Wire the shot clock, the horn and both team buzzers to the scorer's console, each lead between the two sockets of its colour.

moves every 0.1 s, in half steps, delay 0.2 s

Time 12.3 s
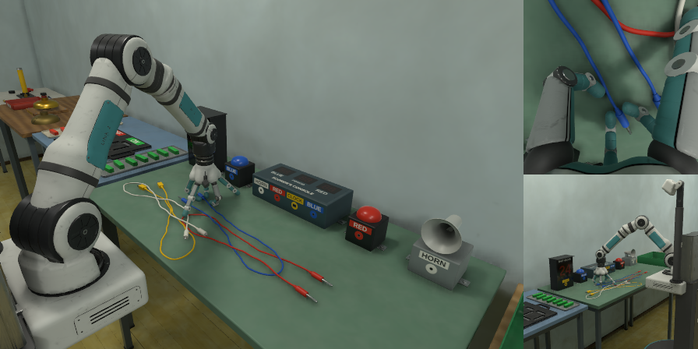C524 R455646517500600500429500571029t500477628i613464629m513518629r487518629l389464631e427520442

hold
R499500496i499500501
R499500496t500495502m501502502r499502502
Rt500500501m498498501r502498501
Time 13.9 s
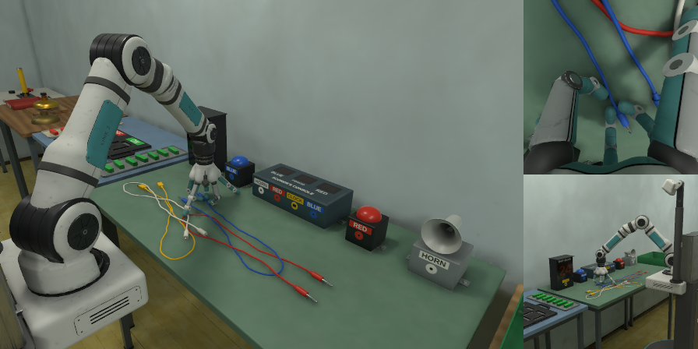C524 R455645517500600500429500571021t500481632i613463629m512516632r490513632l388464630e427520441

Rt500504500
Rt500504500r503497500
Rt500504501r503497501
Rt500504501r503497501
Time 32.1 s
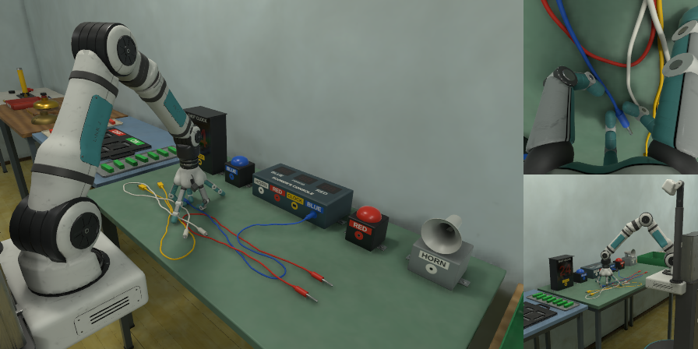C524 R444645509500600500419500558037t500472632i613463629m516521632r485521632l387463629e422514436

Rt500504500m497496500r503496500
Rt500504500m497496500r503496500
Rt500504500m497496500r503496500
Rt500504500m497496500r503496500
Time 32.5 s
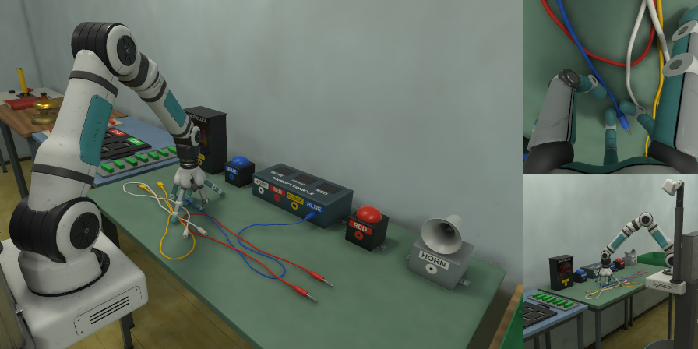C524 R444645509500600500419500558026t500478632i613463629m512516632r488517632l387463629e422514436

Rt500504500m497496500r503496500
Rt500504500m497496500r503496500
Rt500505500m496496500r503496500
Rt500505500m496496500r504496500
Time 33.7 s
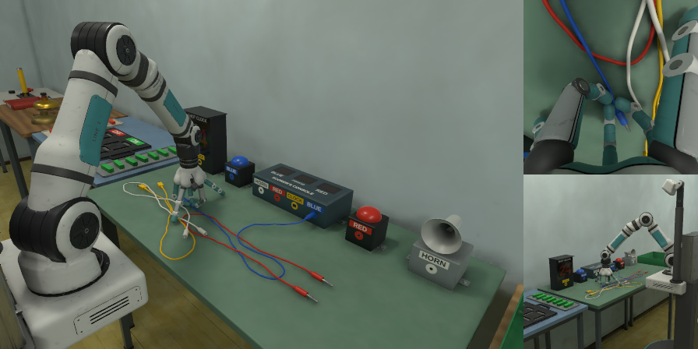C524 R444645509500600500419500558004t500492634i613463629m510510634r494505634l387463629e422514436

Rt500508494i493502506m491492494r505497494l506502505
Ri493503506l506502505
Ri493502506l506502505
Ri494502505l506502505
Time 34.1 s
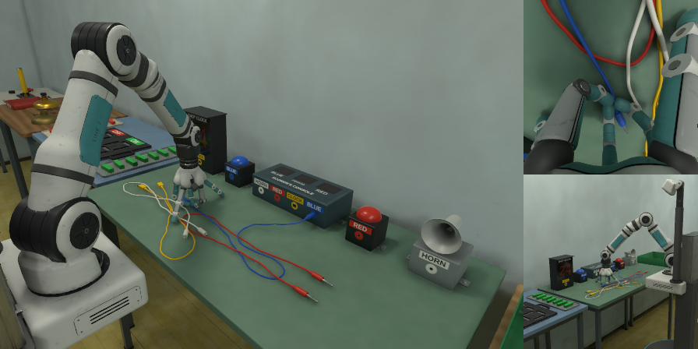C524 R444645509500600500419500558002t500494632i609464633m509509633r493504632l392465633e422514436

R499498496l506502505
R499492496i493502505l506502505
R500480498l506502505
R500470498l506502504
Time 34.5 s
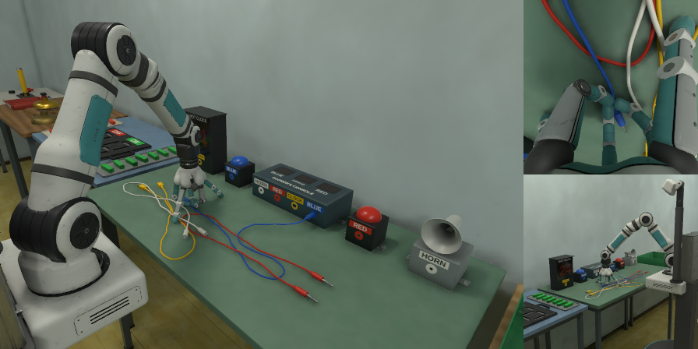C524 R444645509500600500419500558001t500494632i605466636m508509633r493503632l394466636e422514435

R500460498t500504496i496502503m494495495r505500498l503501502
R500458498t500502498i496502503m496496497r504501500
R500462498i498501501l501500501
R500468498i501499499r504501499l501500500
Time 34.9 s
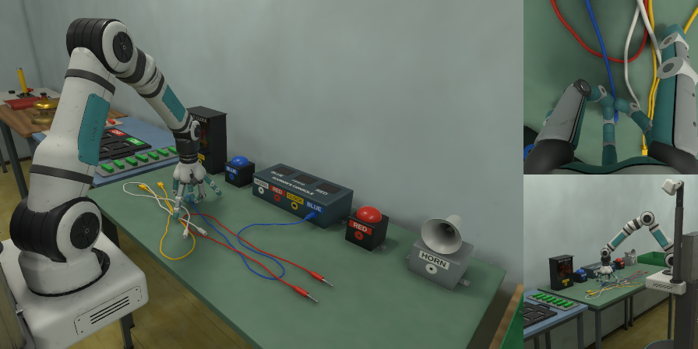C524 R444638509500600500419500558001t500494632i599468640m508509634r493503631l401468640e421512431

R502480498i502499498m495496496l499500499
R502488498i500500499l497499498
hold
Ri497501502
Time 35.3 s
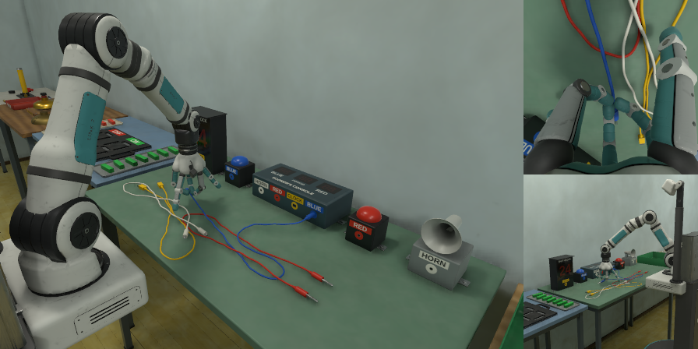C524 R444633509500600500419500558002t500493632i598468641m508509635r493503631l403468642e420510429

hold
hold
R500498500500506502500
R500498502502512502500
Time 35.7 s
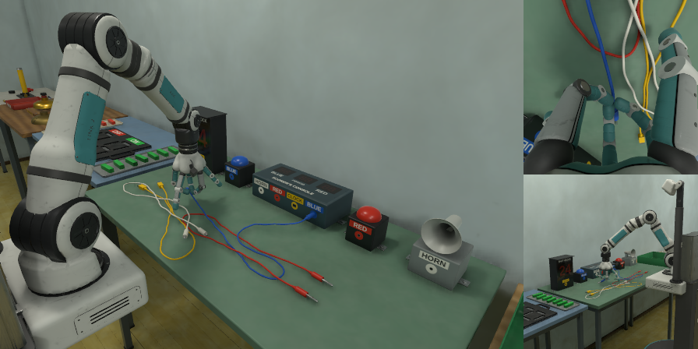C524 R444633509500600500419500558002t500493632i596469642m508509635r493503631l398467638e420510429

R502498504506522501500
R505498507508530501500
R507498509510536503500
R508500513512540502500
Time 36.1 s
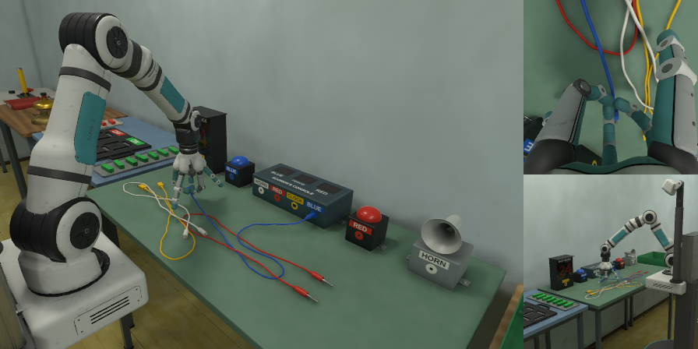C524 R444633510499600503426498568002t500493632i595469642m508509635r493503631l398467638e420510429

R506500513512542502500
R506498513510542503500t500503497m495495495
R505498511510542503500t500504497i498501501m494495495r504499498l501500501
R505498511512544502500r504500499l502501501
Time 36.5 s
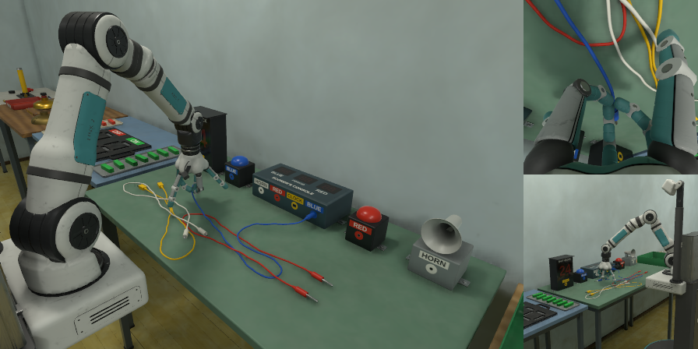C524 R446633513499599511450490586002t500493632i595469642m508509635r493503631l398467638e421510428

R505498511512544502500t500503498m495496496l501500501
R506498513512542502500t500504497i498501501m495495495l501500501
R506500513512540502500i497501501m494495495r505499498l503501502
R505500511510540503500m495495495r504500498l502501501
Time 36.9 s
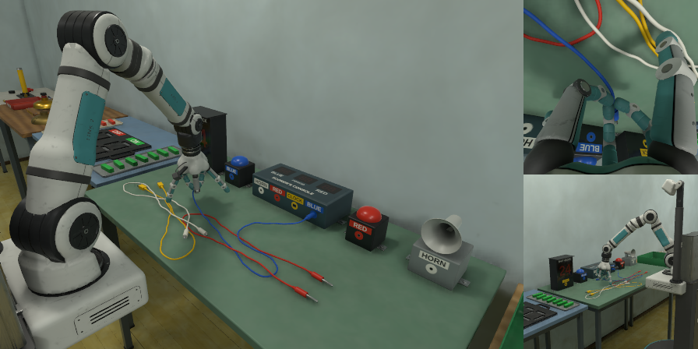C524 R447633517502598519480482596002t500493632i594470643m508509635r493503632l399467639e421509428

R505498511510540503500t500503498i499500500m495496496r504500499l499500499
R508500515510540501500i502499499
R512506519508532501500i503499498l493498495
R519512524506524501500i503499498
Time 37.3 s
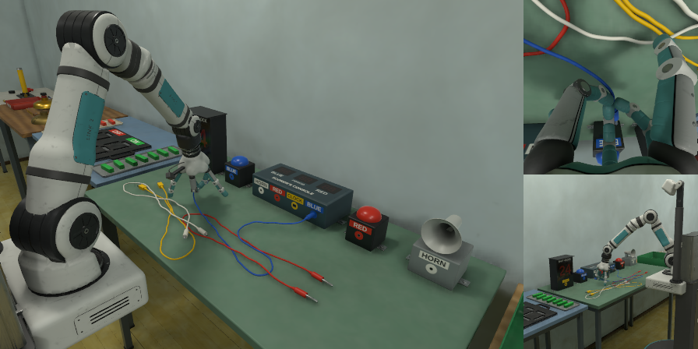C524 R449633520507596525510474596002t500494632i591471644m508509635r493503632l404469643e420510428

R528516527504514501500i503499499
R532518528504506499500
R527514523502502500500
R520508516
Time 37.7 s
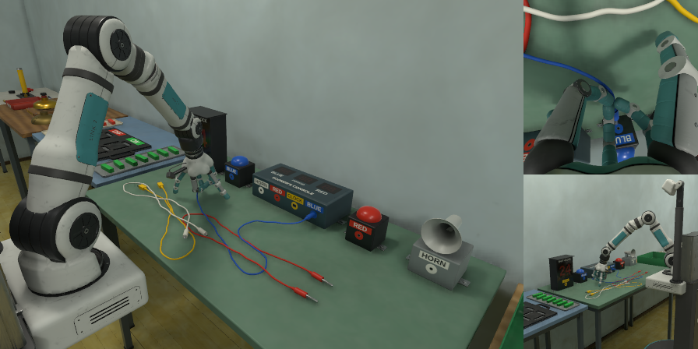C524 R453636526510596528524471592002t500494632i595469642m508509635r493504632l401468641e423513434

R511502509
R504500501
R502496500
hold
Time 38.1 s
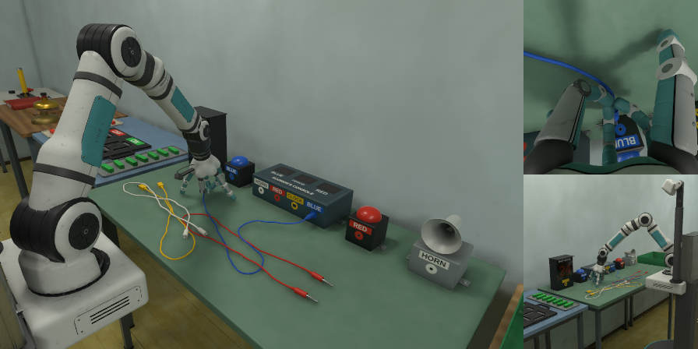C524 R457639530510595528525470592002t500494632i595469642m508509635r493504632l401468641e424515436

hold
hold
R501498506500502500500
R504498516502504500500
R509498521
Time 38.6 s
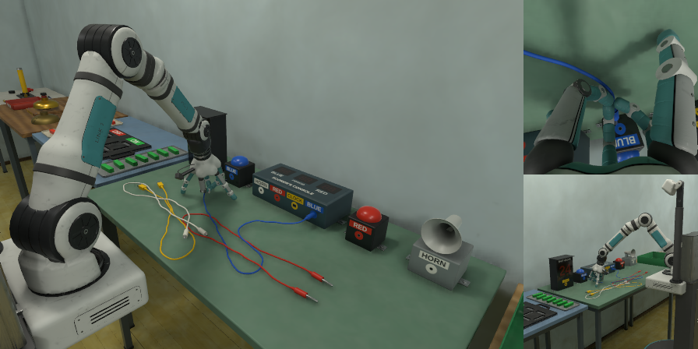C524 R457638530510595528525470592002t500494632i595469642m508509635r493504632l401468641e424516437

R510496519502502500500
R510496515
R511496511
R511498507
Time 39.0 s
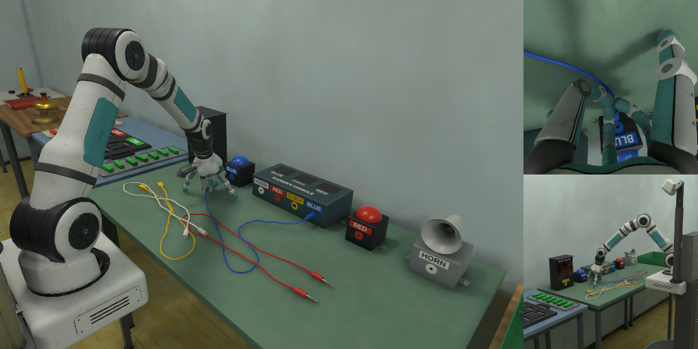C524 R459638535511595529527469591002t500494632i595469642m508509635r493504632l401468641e425518439

R509498507
R509498507
R511498509502502500500
R509498509510508497500
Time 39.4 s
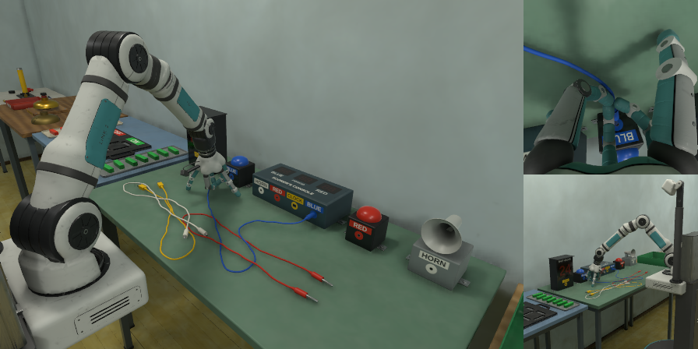C524 R461638537511595529527469591002t500494632i595469642m508509635r493504632l401468641e426519440

R509500509517514494500
R509500509521518491500
R509498509523520493500
R512498513518514496500t500504497i499500500m494496496r504500499l497499498
